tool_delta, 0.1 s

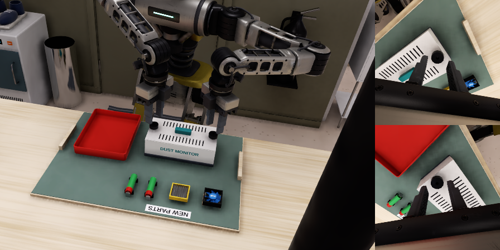R -45 645 858, 0 100 0, 58 0 81, 38. L 135 644 830, 0 100 0, 56 0 -83, 38. Camera 1614, 5 62 79, 100 -8 0

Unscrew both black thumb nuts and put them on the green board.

R499500520500500500500 L500501520500499500500
